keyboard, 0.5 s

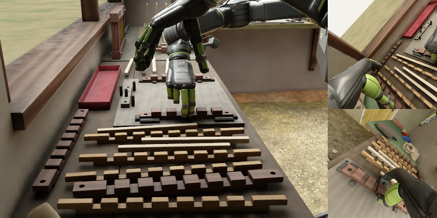R 60 353 908, 1 100 0, 5 0 -100, 25, tips 15 27 124, 24 67 125, 6 67 125, -10 43 56, -22 42 51. L 18 163 659, 0 100 0, 95 0 -30, 96, tips 15 12 123, 21 -106 124, 4 -106 125, -13 -107 122, -28 -104 102. Base. Camera 378, 0 36 93, 100 1 0

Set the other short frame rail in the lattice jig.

R> f4 s1 x15 L> index 2 0 0 ring 0 23 -1 little 1 10 4
